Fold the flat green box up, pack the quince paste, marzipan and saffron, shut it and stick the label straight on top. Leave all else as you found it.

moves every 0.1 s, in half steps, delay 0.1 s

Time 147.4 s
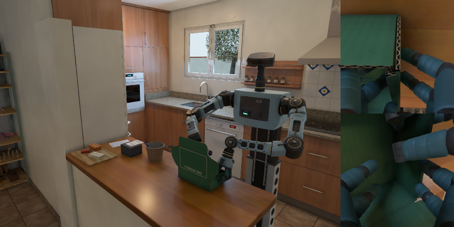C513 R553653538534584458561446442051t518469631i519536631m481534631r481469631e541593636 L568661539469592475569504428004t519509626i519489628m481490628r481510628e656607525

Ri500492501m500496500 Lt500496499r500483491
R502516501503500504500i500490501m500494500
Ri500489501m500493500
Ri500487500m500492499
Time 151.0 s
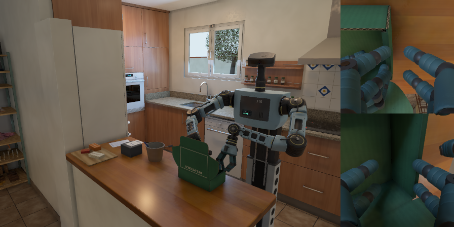C513 R553652538537582457560444443044t518469631i519529631m481531631r481469631e541593636 L574643541472591470571498429015t519516631i519485631m481484631r481516631e656603522

R495538506i500479494 L496504500
Ri500477495 L499512497498500499500
Ri500474495 L500520496
Ri500472495 L501522494
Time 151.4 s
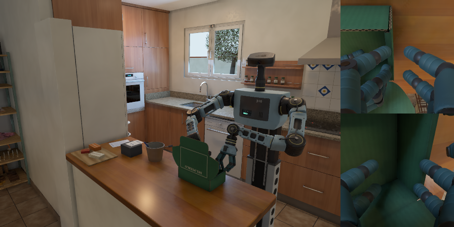C513 R552654539535583457561445443051t518469631i519536631m481531631r481469631e541593636 L573645541473591469571497429015t519516631i519485631m481484631r481516631e655603522

Ri500470495 L500522496
Ri500469495 L500520496
Ri500468494 L499518497
Ri500467494 Li500498501
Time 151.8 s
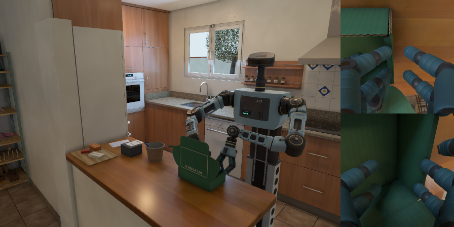C513 R552654539536583457560444443052t518469631i519537631m481531631r481469631e541593636 L573646541473591469571498429013t519516631i519486630m481484631r481516631e656603523

Ri500466493
Ri500465493 L503516495i500496503
Ri500464493 Li500495503
Ri500463492 Li500494504
R502528501507500510500i500462492 Li500493504
Ri500461491
Ri500461491 Li500492504
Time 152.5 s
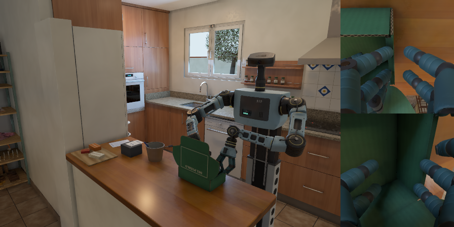C513 R552654539536583457560444443051t518469631i519536631m481531631r481469631e541593636 L573647541472591470571498429012t519516631i519487629m481484631r481516631e656604523

R502520501 L504504495500500496500t500511500i500480504m500489500r500511501
R505502503i500461490 L511482496505500494500t500523500i500464502m500478500r500523501
R505484509507500512500 L519460498511502492500t500525500i500456499m500475500r500525500
R500472520509500513500 L528440497515502492500i500472497
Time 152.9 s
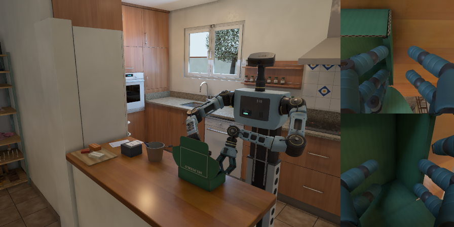C513 R553653538535583457560445442046t518469631i519531631m481531631r481469631e541592637 L574646540474592471571498429047t519530632i519466633m481472632r481528632e656603522

R489460541512500517500 L547432498518502486500i500495498
R482436562516500518500i500510503 L573430494520502481500i500508500
R479430578521500521500i500527507e471442539 L599428487522504477500e550456455
R481434579527502522500i500529508 L617434471523506475500e573440443
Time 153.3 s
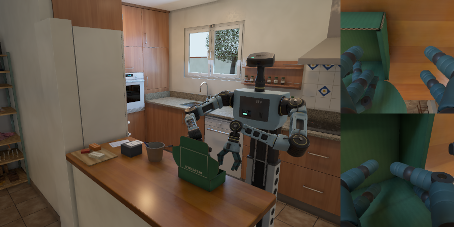C513 R551648543529588462563452439016t518469631i519501624m481531631r481469631e538589640 L579638540479596479570500429074t519542631i519452631m481458631r481541631e659601519

R485440575532502522500i500520503 L627440455520508476500i500503500e591430441
R489446570536502521500 L631452442516512479500e611436450
R493446581536502521500i500505500 L634460435515516483500
R499444601533502520500 L636464431512518484500
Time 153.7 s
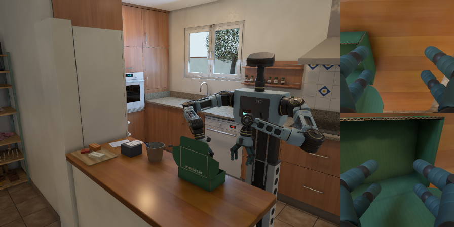C513 R548638555518595475567469433044t518469631i519529631m481531631r481469631e534580645 L597628535490599490567500426069t519542631i519457631m481458631r481542631e672592511

R502444624528500520500 L637468429511520485500
R504446639523500517500 L635468428509520486500
R505450646518500513500 L617472438508518488500
R506452648516502512500 L579482458
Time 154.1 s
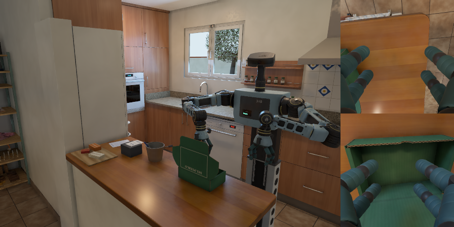C513 R547629574506599490569489429046t518469631i519531631m481531631r481469631e531572658 L621622522497600498558500419068t519542631i519457631m481458631r481542631e698582509

R507452651515502509500
R505452650515502511500
R505460630514500509500
R505474588
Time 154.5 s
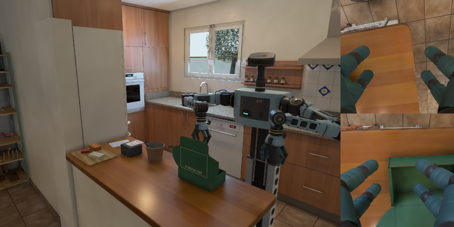C513 R547622597500600497569498428046t518469631i519531631m481531631r481469631e533568676 L628621518499600500555501417068t519542631i519457631m481458631r481542631e703579510

R505486546
hold
hold
L502500501
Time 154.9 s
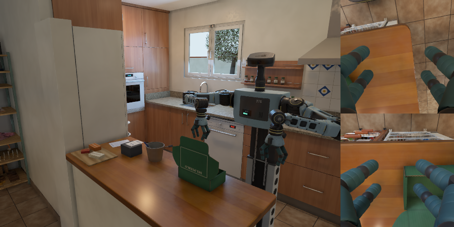C513 R548619605498600500569501428046t518469631i519531631m481531631r481469631e535568680 L628620518499600500555500417068t519542631i519457631m481458631r481542631e703579510

hold
hold
hold
R502500505
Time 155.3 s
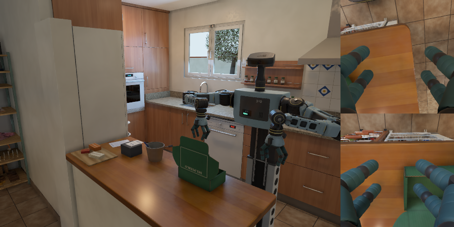C513 R548619605498600500569502428046t518469631i519531631m481531631r481469631e535568680 L628621518500600500555500417068t519542631i519457631m481458631r481542631e703579510

L503500504
hold
hold
hold
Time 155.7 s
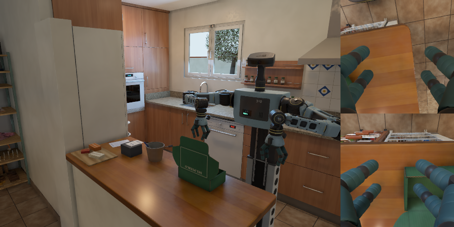C513 R548619606498600501569502428046t518469631i519531631m481531631r481469631e535568681 L628621519500600500555500417068t519542631i519457631m481458631r481542631e703579510

hold
B501498498
B502491490
B505481477
B507469463
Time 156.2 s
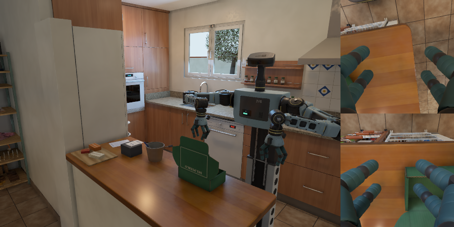C513 R547619608498600501568502427046t518469631i519531631m481531631r481469631e533568686 L626621519499600500554501416068t519542631i519457631m481458631r481542631e697579510

B510459451
B511450441
B512443433
B513437426
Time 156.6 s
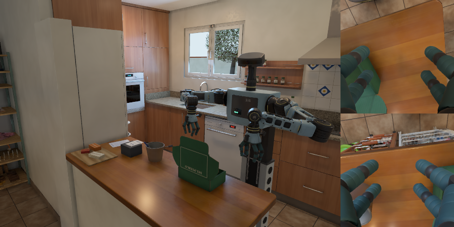C513 R529619635498600501557502418046t518469631i519531631m481531631r481469631e528568716 L594621536500600500541500409068t519542631i519457631m481458631r481542631e661579516

B513434422
B513433420
B513433420
B513435423
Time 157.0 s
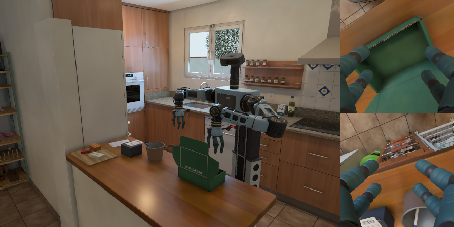C513 R513619672499600501540502408046t518469631i519531631m481531631r481469631e527568748 L558621563500600500523500403068t519542631i519457631m481458631r481542631e626579529

B512439428
B511446436
L506498496 B510454446
B508464457
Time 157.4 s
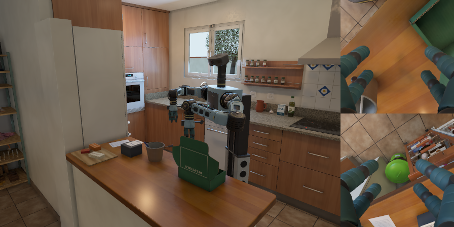C513 R504620721499600501518501402046t518469631i519531631m481531631r481469631e536568793 L523620604500600500500500400068t519542631i519457631m481458631r481542631e579579557

B506474469
B504486482
B503495492
B507499493
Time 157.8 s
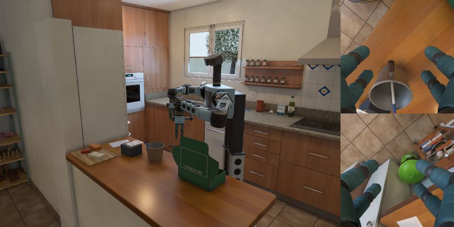C513 R504619738499600501510501401046t518469631i519531631m481531631r481469631e540568804 L514620620500600500492500400068t519542631i519457631m481458631r481542631e568579566

B514497486
B523495475
B531492466
B539490458
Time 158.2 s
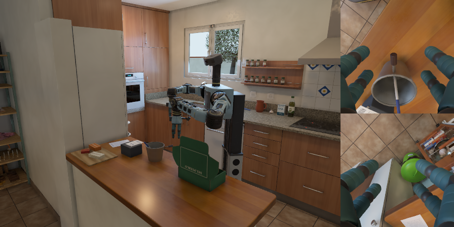C513 R501619741499600502505502400046t518469631i519531631m481531631r481469631e539568808 L505620623499600501487500401068t519542631i519457631m481458631r481542631e551579569

B545487452
R499500502 L499500502 B550486446
B554485442
B557484438
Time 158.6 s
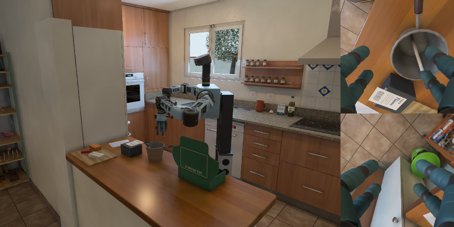C513 R491619757499600502493502400046t518469631i519531631m481531631r481469631e537568817 L480621639500600500475500403068t519542631i519457631m481458631r481542631e524579578

B559483436
B560483435
B559483435
B557484437
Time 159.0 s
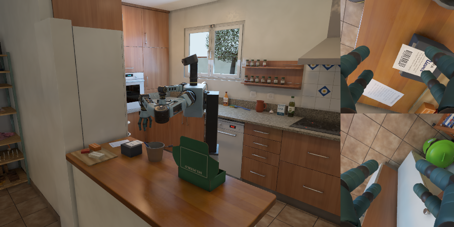C513 R479619784500600502473502404046t518469631i519531631m481531631r481469631e538568835 L445621670500600500456500410068t519542631i519457631m481458631r481542631e471579605

B554485441
B550486446
B545487451
B539489457
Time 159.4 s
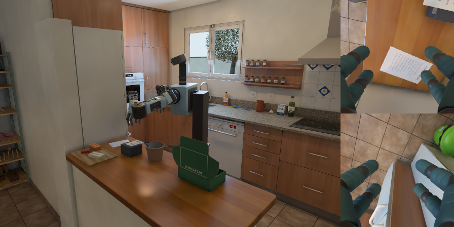C513 R474619808500600502458502409046t518469631i519531631m481531631r481469631e541568848 L422621701500600500442500418068t519542631i519457631m481458631r481542631e438579631

B532492465
B524494474
B516496483
B508498491
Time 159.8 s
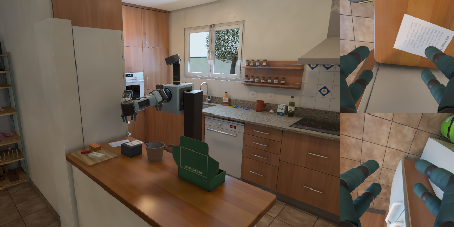C513 R473620821500600502450501413046t518469631i519531631m481531631r481469631e542568853 L412621719500600500435500424068t519542631i519457631m481458631r481542631e425579644

hold
hold
hold
hold
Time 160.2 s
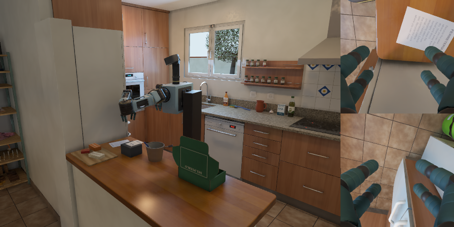C513 R474619822500600502449502414046t518469631i519531631m481531631r481469631e543568854 L411620722500600500434500425068t519542631i519457631m481458631r481542631e422579647

hold
hold
hold
hold
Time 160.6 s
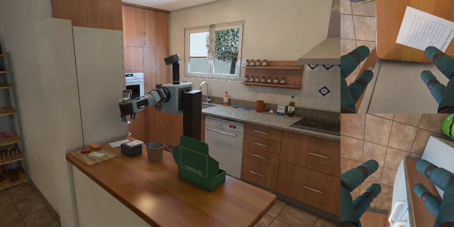C513 R473619822500600502449502414046t518469631i519531631m481531631r481469631e543568854 L411621722500600500434500425068t519542631i519457631m481458631r481542631e422579647

L474508470
L442518444500502500500
L414526420
L400530407500504500500
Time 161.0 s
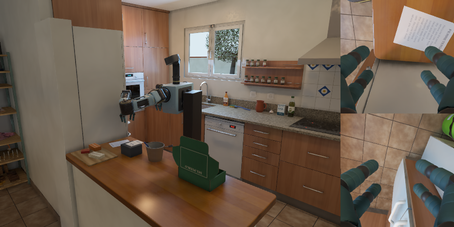C513 R474619822500600502449502414046t518469631i519531631m481531631r481469631e543568854 L406622717500600500434500425068t519542631i519457631m481458631r481542631e425577642

L396532401
L393532397499504502500
L393532397499504502500
L393532399
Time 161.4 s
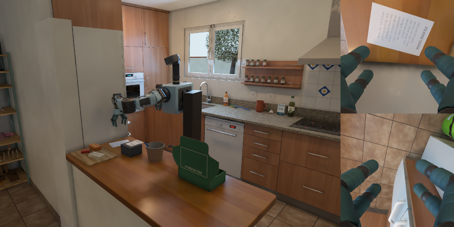C513 R474619822500600502449502414046t518469631i519531631m481531631r481469631e543568854 L392627704501600501432501426068t519542631i519457631m481458631r481542631e429574637

L393532399498504504500
L393532399498504504500
L393532397
L395534398499504502500
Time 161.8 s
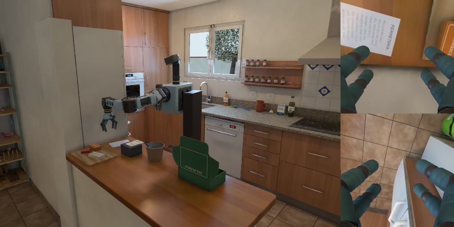C513 R474619822500600502449502414046t518469631i519531631m481531631r481469631e543568854 L373632687501600501431501428068t519542631i519457631m481458631r481542631e430574636

L394534400
L401532405499504502500
L428522431
L459512461496502503500
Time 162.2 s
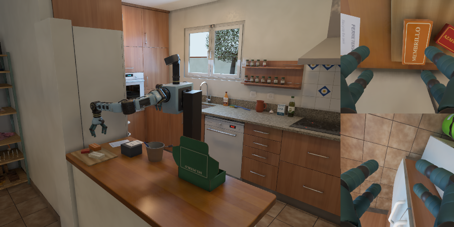C513 R474619822500600502449502414046t518469631i519531631m481531631r481469631e543568854 L357638671501600501429502429068t519542631i519457631m481458631r481542631e426578641

hold
hold
hold
L504498502
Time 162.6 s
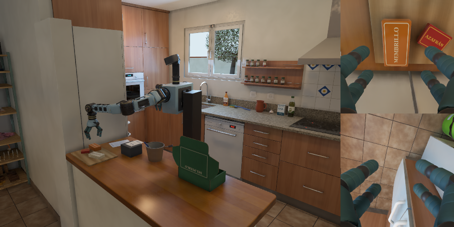C513 R474619822500600502449502414046t518469631i519531631m481531631r481469631e543568854 L353639668500600500429500430068t519542631i519457631m481458631r481542631e425578642

hold
hold
hold
L502498501
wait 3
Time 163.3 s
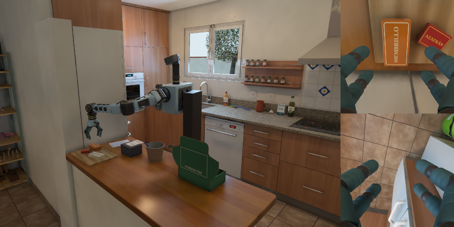C513 R474619822500600502449502414046t518469631i519531631m481531631r481469631e543568854 L353639668500600500429500430068t519542631i519457631m481458631r481542631e425578643

L507532499
L511566496
L511594494
L511600496e499526513
L508590497e495524515
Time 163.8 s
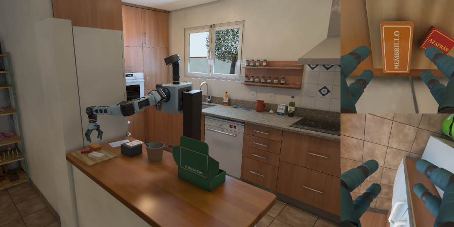C513 R474619822500600502449502414046t518469631i519531631m481531631r481469631e543568854 L354646668500600500429500430068t519542631i519457631m481458631r481542631e425581643

L504574500
L503548499
hold
L504508500
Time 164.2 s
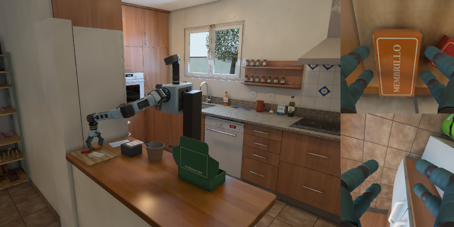C513 R473619822500600502449502414046t518469631i519531631m481531631r481469631e543568854 L354660668500600500429500430068t519542631i519457631m481458631r481542631e425584645

hold
hold
hold
Lt500496500i500505500m500505500r500495500
